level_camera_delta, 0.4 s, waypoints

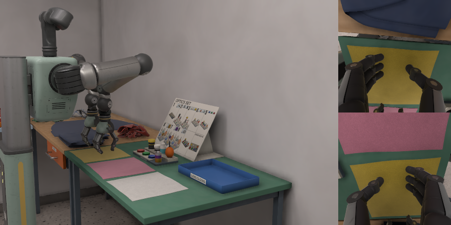R -320 517 1925, 1 100 1, -87 1 -50, 49, tips 0 -34 145, 23 33 147, 0 33 146, -23 33 147. L -413 518 2081, 1 100 1, 86 -1 50, 50, tips 0 35 145, 23 -32 146, 0 -33 146, -23 -33 146. Base. Camera 566, 0 17 99, 100 0 0

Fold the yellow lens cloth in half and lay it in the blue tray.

R500502499500500500501t500500500i500500499m500501500r500500500 L500502500500500500501t500500500i500500500m500499500r500500500 B500500500
